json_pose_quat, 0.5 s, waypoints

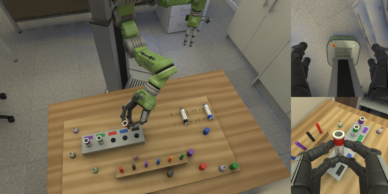R 222 -641 157, -36 -68 -64, -89 46 0, 15, tips 19 -16 146, 18 15 145, -18 6 143, -18 -6 143. L 384 60 79, 0 0 -100, 0 -100 0, 126, tips 18 74 147, 18 -74 147, -18 -74 147, -18 74 147. Base. Camera 354 -933 831, -13 53 -84, 96 26 2
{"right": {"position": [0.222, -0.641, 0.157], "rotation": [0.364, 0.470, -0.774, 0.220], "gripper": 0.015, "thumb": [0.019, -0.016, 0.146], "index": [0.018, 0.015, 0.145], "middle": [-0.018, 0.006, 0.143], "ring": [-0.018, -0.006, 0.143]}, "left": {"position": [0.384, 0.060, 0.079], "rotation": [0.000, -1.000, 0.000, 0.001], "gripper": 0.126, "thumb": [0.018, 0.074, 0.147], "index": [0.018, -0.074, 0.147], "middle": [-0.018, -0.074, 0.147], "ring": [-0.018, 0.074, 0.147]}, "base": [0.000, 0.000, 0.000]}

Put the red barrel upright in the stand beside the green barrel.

{"right": {"position": [0.168, -0.682, 0.116], "rotation": [0.464, 0.383, -0.763, 0.235], "gripper": 0.001, "thumb": [0.019, -0.005, 0.142], "index": [0.018, -0.001, 0.139], "middle": [-0.018, -0.001, 0.140], "ring": [-0.018, 0.001, 0.140]}, "left": {"rotation": [0.000, -1.000, 0.000, 0.000]}}
